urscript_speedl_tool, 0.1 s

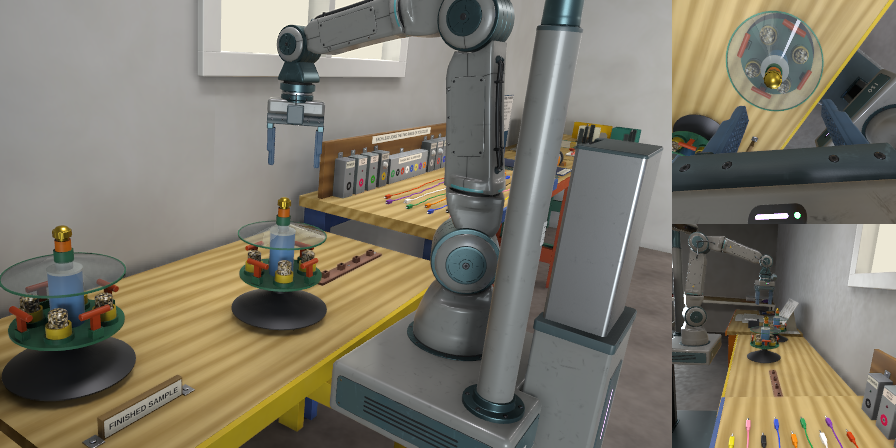R -69 221 1141, 0 100 0, 100 0 1, 80. Base. Camera 570, 2 29 96, 100 -7 0

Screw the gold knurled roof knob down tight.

halt
